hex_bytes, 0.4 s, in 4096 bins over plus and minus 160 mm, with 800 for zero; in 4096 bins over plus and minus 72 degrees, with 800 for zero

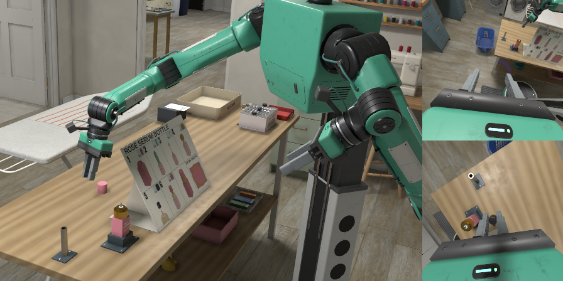R -324 715 1479, -18 97 -19, -74 0 67, 18. L 197 432 1014, -69 68 25, 33 0 94, 60. Camera 923, 3 36 93, 100 -7 0

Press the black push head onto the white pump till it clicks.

71361B94D83980072EED380080080080080080073A
